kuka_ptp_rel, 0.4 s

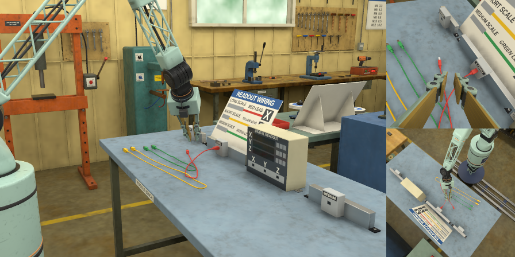R joints 78 36 118 -95 -25 44, 325 -746 114, 48 -27 -83, -39 -92 8, 20. Torso joints 143. Base. Camera -1244 -380 537, 95 -22 -24, -23 -97 -1

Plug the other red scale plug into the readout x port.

PTP_REL {A1 -4.97, A2 0.78, A3 2.92, A4 25.05, A5 2.00, A6 -32.09}
